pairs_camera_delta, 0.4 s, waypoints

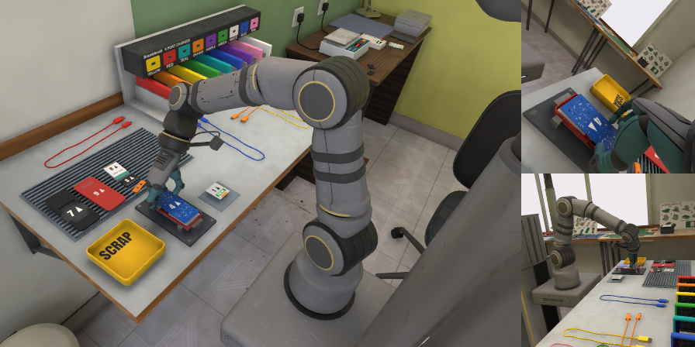R -198 60 731, -4 77 64, -56 51 -65, 24, tips 14 14 91, 13 64 92, 6 37 53. Base. Camera 586, 11 -73 -67

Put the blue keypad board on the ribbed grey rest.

position x=+2 y=-13 z=-12 grip=-15 thumb thumb_x=+1 thumb_y=+11 thumb_z=-3 index index_x=+2 index_y=-12 index_z=-4 middle middle_x=+0 middle_y=+0 middle_z=+0 | base forward=+0 left=+0 turn_left=+0.0
